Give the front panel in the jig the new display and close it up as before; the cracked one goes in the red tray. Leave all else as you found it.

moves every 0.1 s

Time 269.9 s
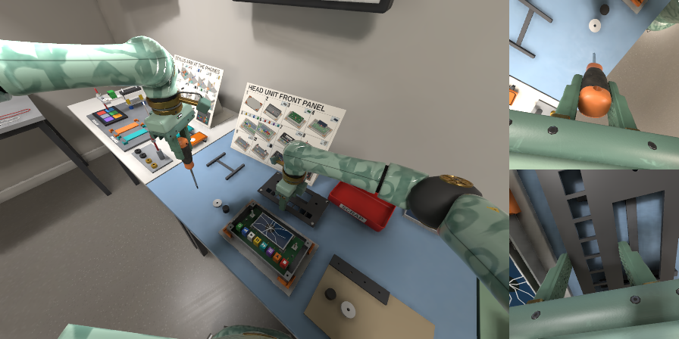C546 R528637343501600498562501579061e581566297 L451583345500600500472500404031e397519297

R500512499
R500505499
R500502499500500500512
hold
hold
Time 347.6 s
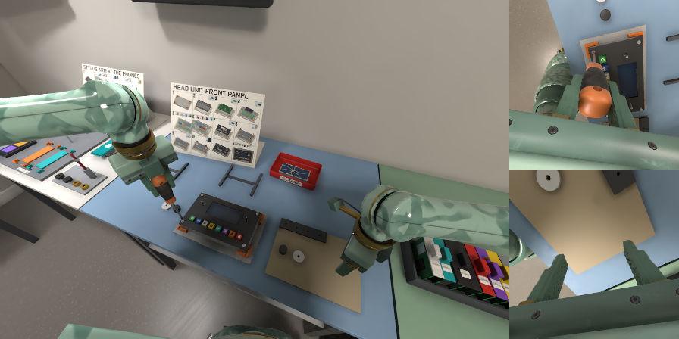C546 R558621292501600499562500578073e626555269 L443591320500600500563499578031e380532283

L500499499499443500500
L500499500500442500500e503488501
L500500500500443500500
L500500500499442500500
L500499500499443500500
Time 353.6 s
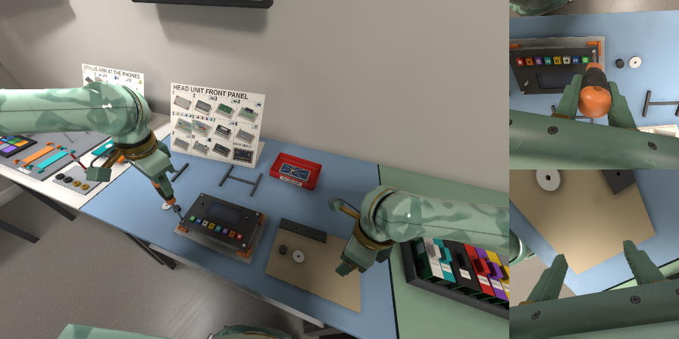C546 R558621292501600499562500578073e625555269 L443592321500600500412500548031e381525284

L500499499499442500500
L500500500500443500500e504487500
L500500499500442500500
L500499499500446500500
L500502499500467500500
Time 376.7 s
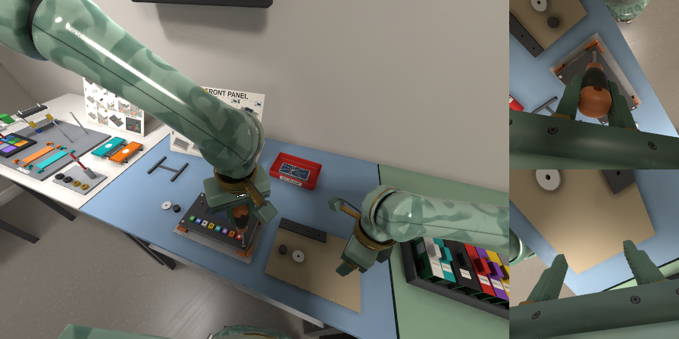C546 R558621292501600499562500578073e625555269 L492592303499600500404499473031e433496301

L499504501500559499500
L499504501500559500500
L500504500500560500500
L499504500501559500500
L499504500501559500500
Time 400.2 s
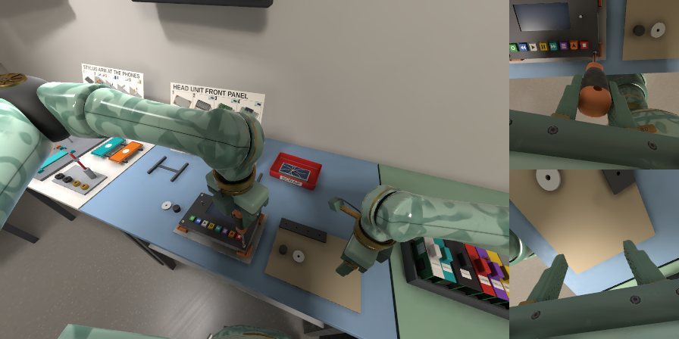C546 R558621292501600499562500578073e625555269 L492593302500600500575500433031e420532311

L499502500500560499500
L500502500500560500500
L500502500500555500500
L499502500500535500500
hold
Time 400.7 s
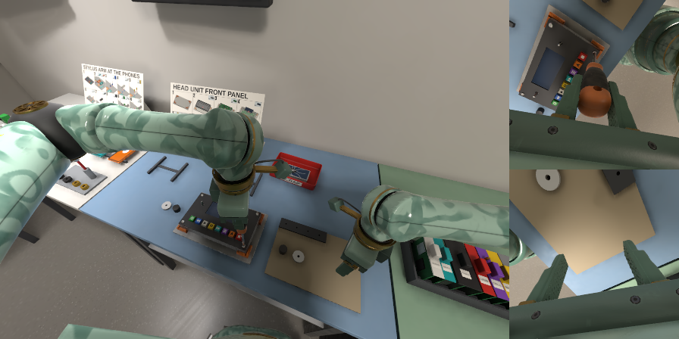C546 R558621292501600499562500578073e625555269 L492593302500600500498500400031e420542311

L499502499
hold
hold
L500497500499497500500
L501494500499490500500
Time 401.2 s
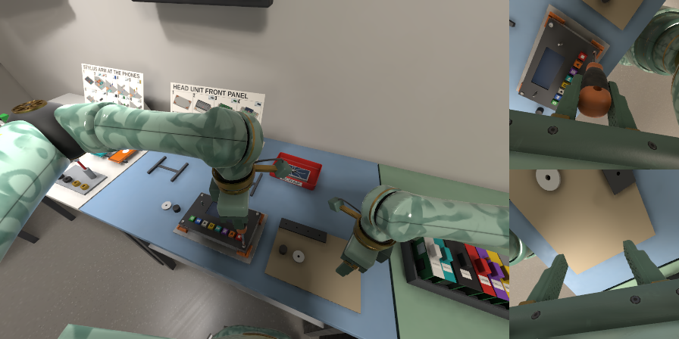C546 R558621292501600499562500578073e626555269 L492592302500600500502500400031e420542311

L501494500500471500500
L500497500500452500500
L500498500500444500500
L500499500500443500500
L501499499500443500500
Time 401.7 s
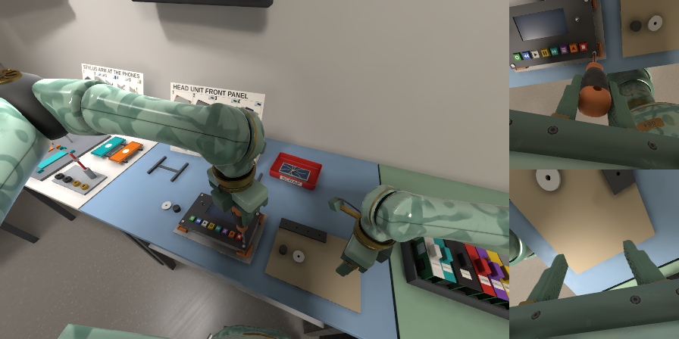C546 R558621292501600499562500578073e626555269 L492592302500600500582500442031e420531310

L501499499499442500500
L500499500499443500500
L500499500500443500500
L500499500500442500500
L500499499500443500500
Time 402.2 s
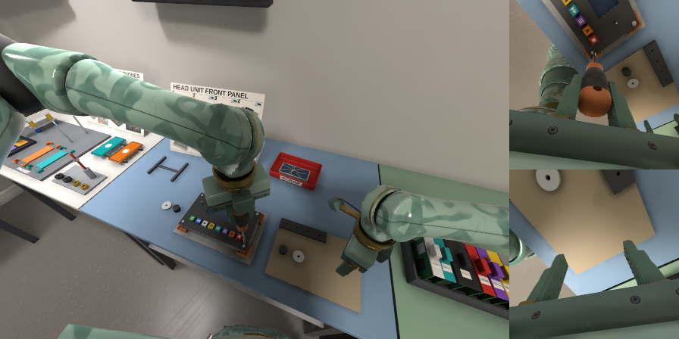C546 R558621292501600499562500578073e625555269 L492591302501600500588499547031e422519309

L500499499499442500500
L500499500499443500500
L500499500499443501500
L499499500500443501500
L500499500500442500500
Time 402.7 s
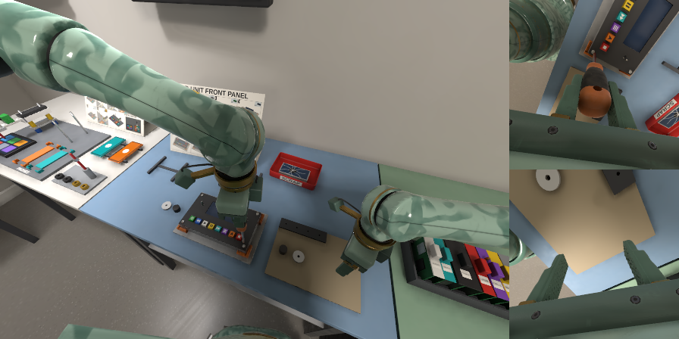C546 R558621292501600499562500578073e625555269 L492591303500600501498499600031e426507305

L500499499500443500500
L499499499499443500500
L499499499499442500500
L500499500500442500500
L500499500500443500500
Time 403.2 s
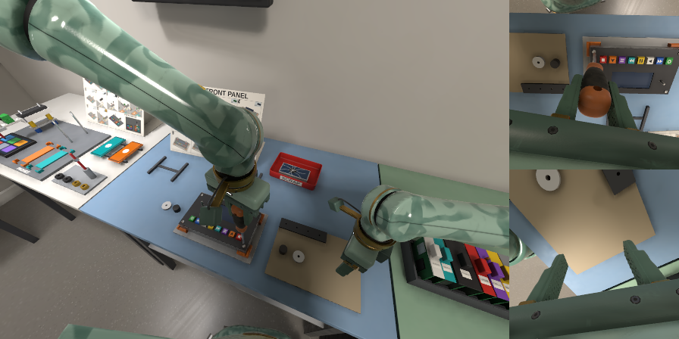C546 R558621292501600499562500578073e625555269 L492591303500600500410500543031e433495300

L500499499500443500500
L499500499500446500500e513486490
L499503499500468500500
L500506500500493500500
L500505500500523500500
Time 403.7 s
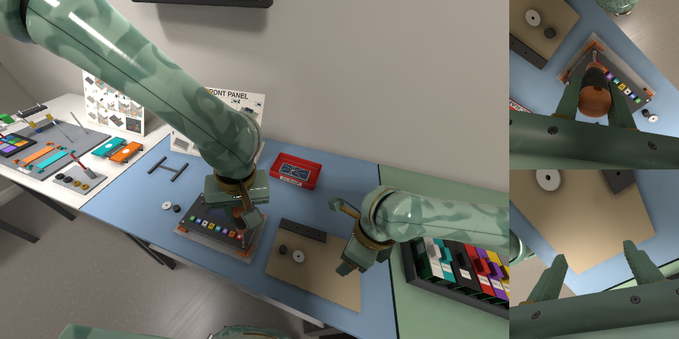C546 R558621292501600499562500578073e625555269 L492593303500600500401500489031e438490296

L500503500500547500500
L499502500500558500500
L499502500500560500500
L499502500500559500500
L499502500501559500500
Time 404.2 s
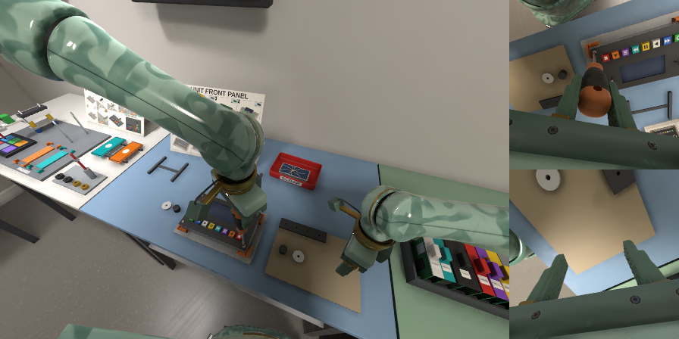C546 R558621292501600499562500578073e625555269 L492593302500600500444500583031e429502304

L499502500501559500500
L499502500501559500500
L499502501501559500500
L499502501501560500500
L499502501501559500500
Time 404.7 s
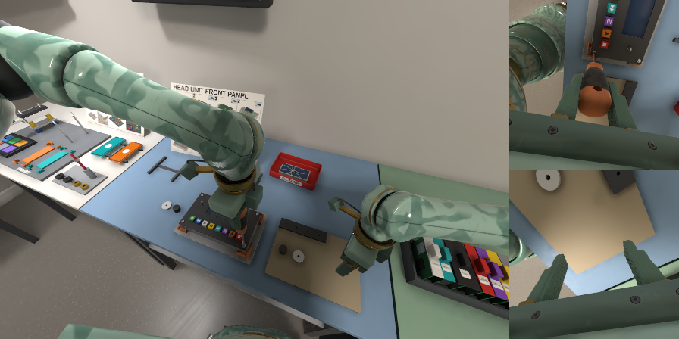C546 R558621292501600499562500578073e625555269 L492593302500600499550500587031e424514308

L500502500501559499500
L499502500501559499500
L499502500501559499500
L500502500501560499500
L500502500501559499500
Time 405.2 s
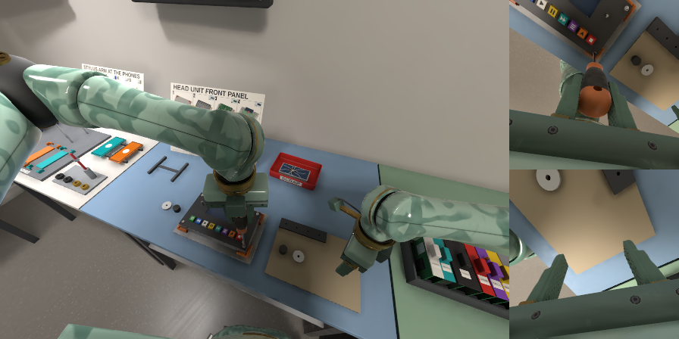C546 R558621292501600499562500578073e625555269 L492593302500600500600500493031e421526310

L500502500501559499500
L499502500500559499500
L499502500500559499500
L499502500500559499500
L499502500500560500500
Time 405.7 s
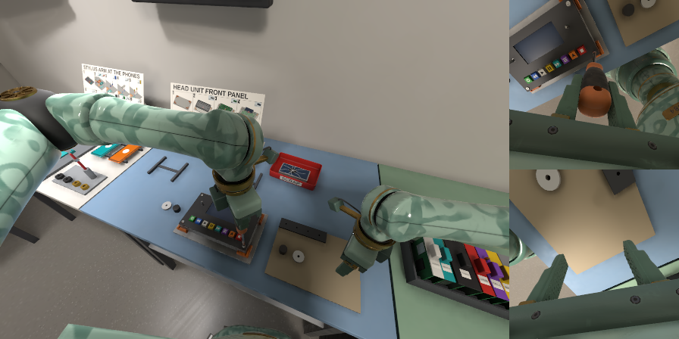C546 R558621292501600499562500578073e625555269 L492593302500600500538500407031e420537311

L499502500500556500500
L499502500500535500500
hold
hold
hold
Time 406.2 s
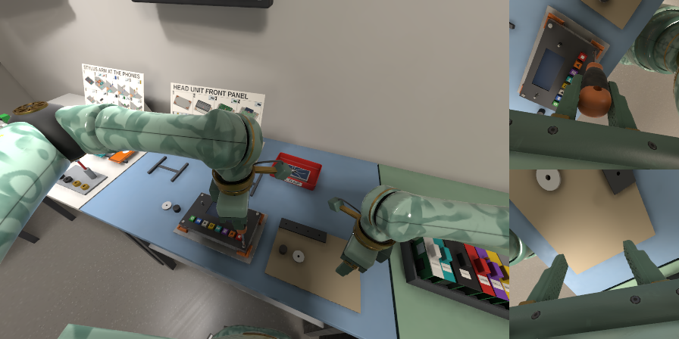C546 R558621292501600499562500578073e625555269 L492593302500600500497500400031e420542311

L500498500500497500500
L501494500500490500500
L501493500500471500500
L501496499500452500500
L500499499499444500500
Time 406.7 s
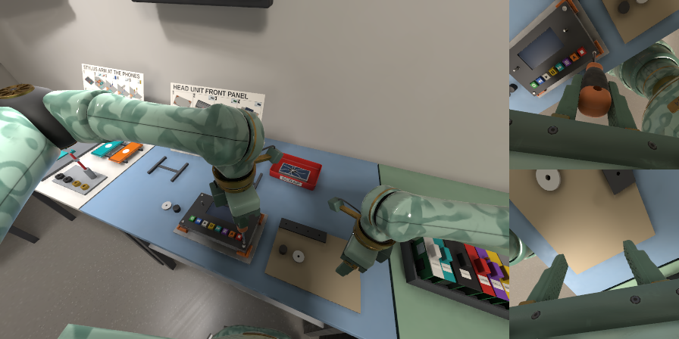C546 R558621292501600499562500578073e625555269 L492592302500600500549500413031e420536311

L500499500499443500500
L500499500500442500500
L500499499500443500500
L500499499500443500500
L500499500499443500500
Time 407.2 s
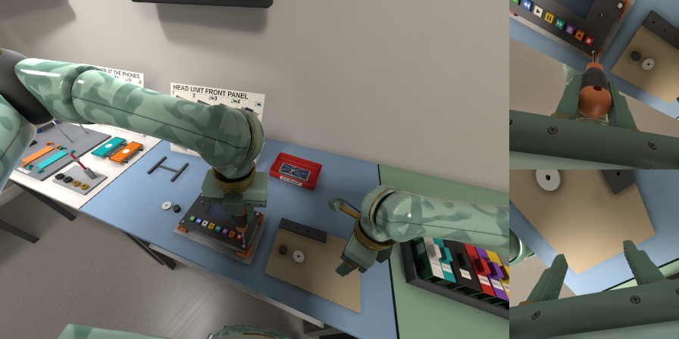C546 R558621292501600499562500578073e625555269 L492592302501600500600499504031e421524310

L500499500499443500500
L500499500500442500500
L500499500500442501500
L500499499499443501500
L500499500499442500500
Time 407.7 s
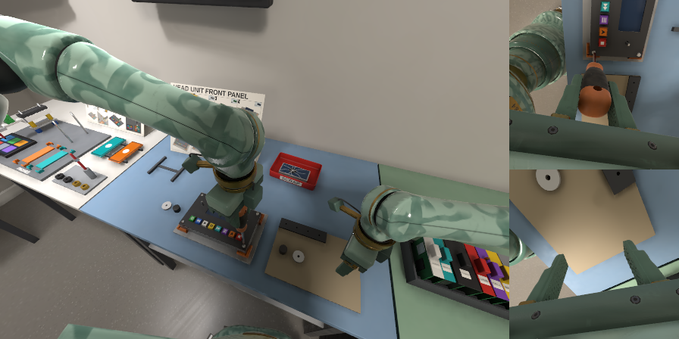C546 R558621292501600499562500578073e625555269 L492592302500600500541500591031e424512307

L500499500500443500500
L500499500500443500500
L500499499500443500500
L500499499499443500500
L499499499499442500500
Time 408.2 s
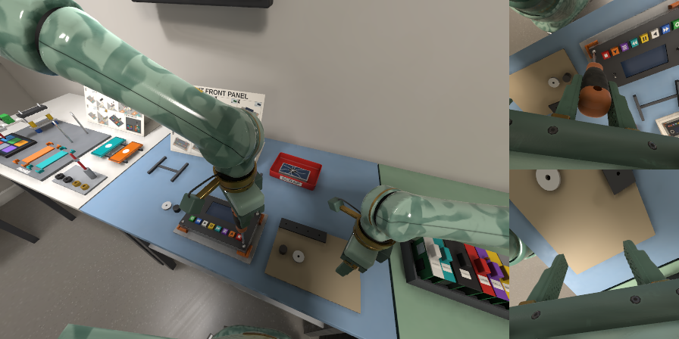C546 R558621292501600499562500578073e625555269 L492592303500600500437500578031e430500303

L499499500500443500500
L500499499500443500500
L500499499500443500500
L499500500499446500500e512487490
L499503500499467500500
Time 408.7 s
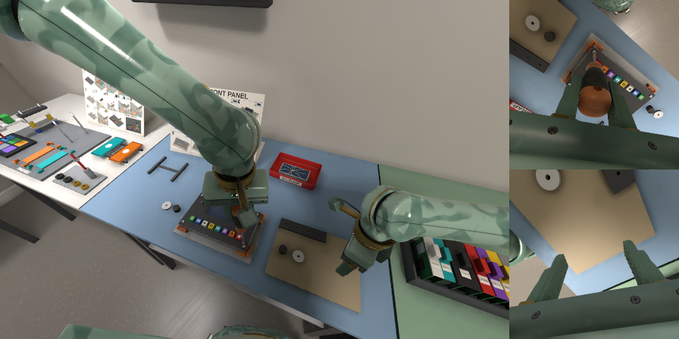C546 R558621292501600499562500578073e625555269 L492592303500600500401500486031e437489296

L500506500500493500500
L500505499501522500500
L500503499501544500500
L499502500500553500500
L499502500499555500500
